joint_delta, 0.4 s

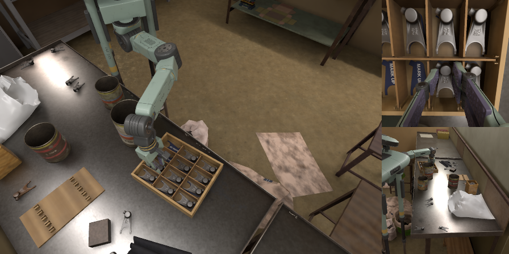R joints -22 105 96 61 82 90 -73, 895 -73 40, 12 9 -99, 58 -81 0, 27. Torso joints 609. Base. Camera 1289 -87 840, -53 20 -82, 37 93 -1

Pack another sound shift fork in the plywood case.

R506515493485491517509494 B500500500
